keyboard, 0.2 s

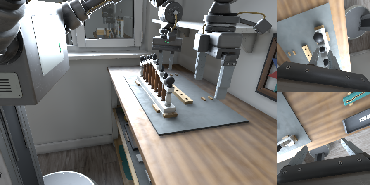R 173 153 410, 0 100 0, 8 0 -100, 110. L 116 208 730, 0 100 -1, -97 0 25, 29. Base. Camera 1187, 1 41 91, 100 -3 0

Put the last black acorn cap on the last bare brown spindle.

L> a27 r25 s6 k3 j1
